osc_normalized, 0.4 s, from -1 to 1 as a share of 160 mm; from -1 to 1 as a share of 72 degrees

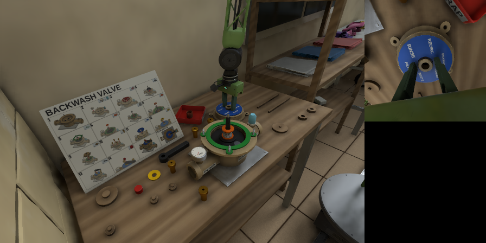R 750 -209 40, 0 0 -100, 62 -79 0, 41. Base. Camera 911 567 529, 7 -82 -57, -99 -1 -11

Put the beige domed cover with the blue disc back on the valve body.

[0.000, 0.000, 0.000, 0.000, 0.000, 0.000, 0.64, 0.000, 0.000, 0.000]
